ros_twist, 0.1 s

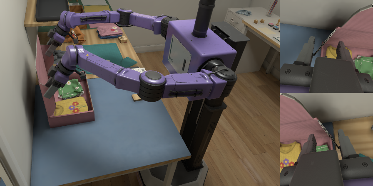R 712 -352 231, 62 1 -79, 2 -100 0, 52. L 720 -13 233, 62 -4 -79, -6 -100 0, 52. Base. Camera 631 825 896, -28 -71 -64, -95 31 7

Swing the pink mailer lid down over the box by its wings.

right_twist: {linear: {x: -0.002, y: 0.003, z: 0.008}, angular: {x: 0.02, y: 0.14, z: -0.06}}
right_gripper: {position: 0.044}
left_twist: {linear: {x: -0.003, y: -0.003, z: 0.002}, angular: {x: 0.00, y: 0.10, z: 0.06}}
left_gripper: {position: 0.044}
cmd_vel: {linear: {x: 0.000, y: 0.000}, angular: {z: 0.00}}
